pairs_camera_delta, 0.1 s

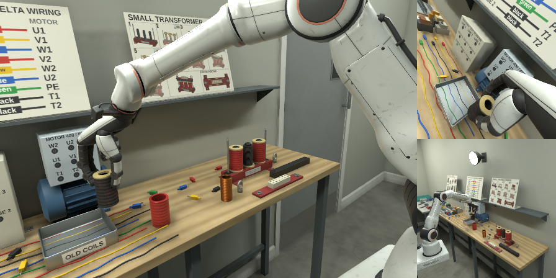R -284 109 718, 6 96 27, -91 -6 42, 47, tips 22 30 177, 34 98 178, 8 98 179, -15 61 79, -31 59 72. Camera 1300, -4 -96 -27

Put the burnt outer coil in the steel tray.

position x=-36 y=+22 z=-19 rotation rx=-0.4 ry=-2.1 rz=+0.3 grip=-14 thumb thumb_x=+2 thumb_y=+27 thumb_z=-6 index index_x=-2 index_y=-13 index_z=-3 middle middle_x=+0 middle_y=-13 middle_z=-4 ring ring_x=+0 ring_y=+0 ring_z=+0 little little_x=+1 little_y=+0 little_z=+0
